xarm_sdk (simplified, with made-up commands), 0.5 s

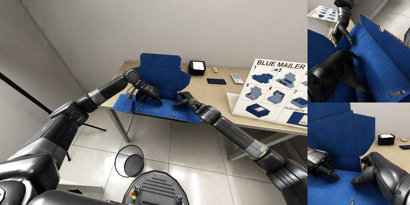R 563 -39 837, 26 73 -63, 96 -11 26, 38, tips 16 14 128, 14 90 128, 6 43 72, -10 41 63, -21 39 57. L 544 101 814, 14 -1 -99, 0 100 -1, 71, tips 15 13 122, 15 -103 124, 6 -44 75, -10 -40 66, -21 -39 59. Base. Head 10 43. Camera 124 13 1310, 64 13 -76, 17 -98 -2
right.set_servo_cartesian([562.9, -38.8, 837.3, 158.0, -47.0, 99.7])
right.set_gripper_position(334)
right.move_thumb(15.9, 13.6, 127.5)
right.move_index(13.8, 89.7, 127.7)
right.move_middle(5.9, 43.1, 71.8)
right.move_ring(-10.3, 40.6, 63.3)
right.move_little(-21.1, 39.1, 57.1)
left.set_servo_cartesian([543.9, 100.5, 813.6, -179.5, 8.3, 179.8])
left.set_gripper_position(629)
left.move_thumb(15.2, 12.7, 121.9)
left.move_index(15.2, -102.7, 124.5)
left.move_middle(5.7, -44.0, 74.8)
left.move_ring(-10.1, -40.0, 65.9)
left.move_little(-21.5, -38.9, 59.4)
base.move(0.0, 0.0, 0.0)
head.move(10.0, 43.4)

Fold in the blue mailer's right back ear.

right.set_servo_cartesian([553.4, -30.7, 837.8, 154.8, -43.1, 102.3])
right.set_gripper_position(0)
right.move_thumb(17.1, 42.9, 119.5)
right.move_index(17.5, 53.0, 121.3)
right.move_middle(5.9, 43.1, 67.8)
right.move_ring(-10.3, 40.6, 60.3)
right.move_little(-20.8, 39.4, 53.5)
left.set_servo_cartesian([542.9, 102.4, 802.7, -180.1, 7.8, 179.8])
left.set_gripper_position(485)
left.move_thumb(17.0, 8.0, 122.6)
left.move_index(16.4, -92.0, 126.9)
left.move_middle(5.7, -44.0, 74.7)
left.move_ring(-10.0, -39.7, 66.5)
left.move_little(-21.2, -39.0, 59.4)
base.move(0.0, 0.1, 0.0)
head.move(10.1, 43.4)
